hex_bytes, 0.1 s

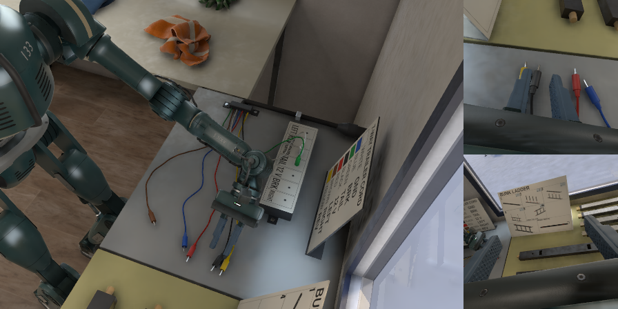R -424 485 133, 93 34 -17, -22 9 -97, 110. L 13 877 453, -39 57 -73, -89 -1 47, 25. Base. Camera 919, 3 77 64, 100 -4 0

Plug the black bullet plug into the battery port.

80080080080080080000081981586980E7FC7F6C4E800800800
